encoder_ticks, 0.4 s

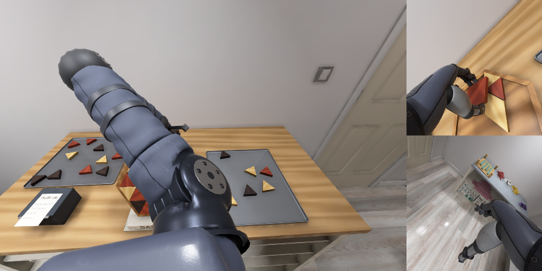R joints 97 38 -56 89 -114 103 -139, 598 -217 422, 0 0 -100, 100 0 0, 96, tips 15 -12 123, 21 106 124, 4 106 125, -13 107 122, -28 104 102. L joints 52 137 -115 103 32 -11 100, 30 726 75, 0 0 -100, -30 -95 -1, 47, tips 15 -15 124, 24 -77 125, 6 -77 125, -10 -42 57, -22 -42 52. Torso joints 719. Base. Head 80 37. Camera 66 85 604, 14 78 -60, 98 -18 0
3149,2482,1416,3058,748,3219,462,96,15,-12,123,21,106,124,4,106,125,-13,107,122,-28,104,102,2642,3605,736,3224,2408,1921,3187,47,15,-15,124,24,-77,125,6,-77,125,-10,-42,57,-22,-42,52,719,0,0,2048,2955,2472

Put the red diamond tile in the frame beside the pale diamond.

3150,2481,1416,3056,748,3219,461,96,15,-12,123,21,106,124,4,106,125,-13,107,122,-28,104,102,2704,3618,684,3210,2421,1873,3189,33,15,-22,123,24,-74,125,6,-73,124,-10,-42,58,-22,-42,52,718,0,0,2048,2954,2471
